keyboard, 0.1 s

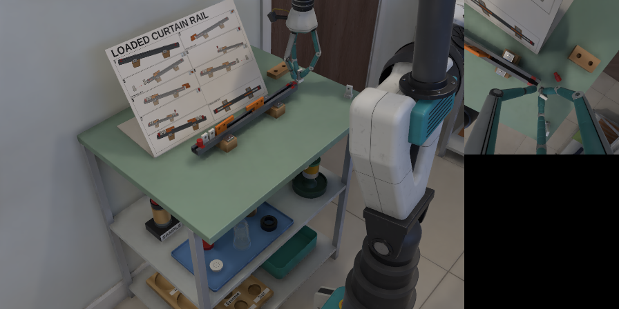R 162 785 1247, -1 100 -1, 69 1 73, 12, tips 0 -19 199, 8 5 200, -8 4 200. Camera 864, -3 66 75, 100 4 0

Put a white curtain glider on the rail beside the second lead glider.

> f1 x12
